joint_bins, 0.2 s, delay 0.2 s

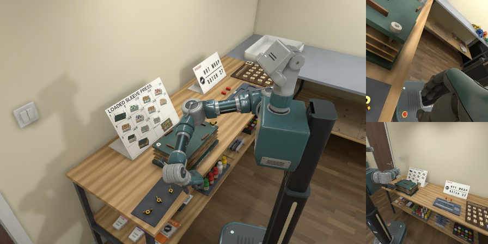R joints 79 -9 -100 82 -78 110 38, 345 129 87, 0 0 -100, -53 -85 0, 26, tips 15 26 125, 23 67 125, 6 67 125, -10 41 65, -21 40 59. Torso joints 710. Base. Camera 181 890 1062, 20 -76 -61, -97 -25 0

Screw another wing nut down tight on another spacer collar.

128 128 128 128 128 128 128 68 128 128 128 128 128 128 128 128 128 128 128 128 128 128 128 128 136 150 128
